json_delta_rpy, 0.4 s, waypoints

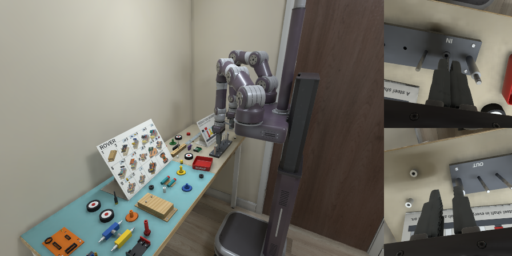R 286 -282 125, 0 0 -100, -1 100 0, 18. L 300 -65 90, 0 0 -100, 1 100 0, 5. Base. Camera -136 1054 684, 46 -80 -38, -87 -49 -1

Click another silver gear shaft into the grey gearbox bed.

{"right": {"position": {"x": -0.3, "y": -0.2, "z": 0.0}}, "left": {"position": {"x": -0.3, "y": -0.5, "z": -1.5}, "rotation": {"roll": 0.0, "pitch": -0.5, "yaw": 0.0}, "grip": 0.00}, "base": {"forward": 0.1, "left": 0.0, "turn_left": 0.0}}
